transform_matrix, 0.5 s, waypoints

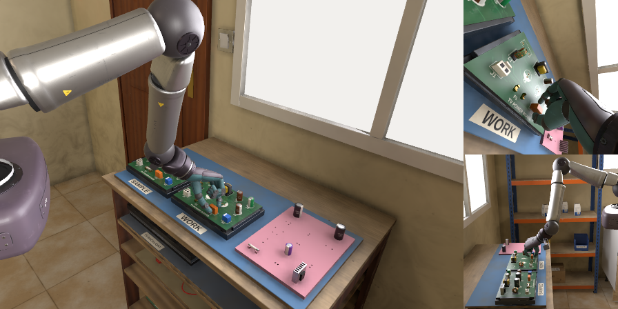R 539 146 861, 18 -45 -88, 94 34 2, 11, tips 15 29 124, 15 66 125, 7 43 72, -10 40 63, -22 40 57. Camera 215 -527 1407, 43 78 -45, 89 -46 6
matrix: -0.286 0.942 0.176 0.539 0.830 0.335 -0.446 0.146 -0.479 0.018 -0.878 0.861; gripper: 0.011; thumb: 0.015 0.029 0.124; index: 0.015 0.066 0.125; middle: 0.007 0.043 0.072; ring: -0.010 0.040 0.063; little: -0.022 0.040 0.057

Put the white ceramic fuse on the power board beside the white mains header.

matrix: -0.286 0.942 0.176 0.539 0.830 0.335 -0.446 0.146 -0.479 0.018 -0.878 0.898; gripper: 0.010; thumb: 0.015 0.028 0.124; index: 0.015 0.065 0.125; middle: 0.006 0.043 0.074; ring: -0.010 0.040 0.066; little: -0.021 0.039 0.059
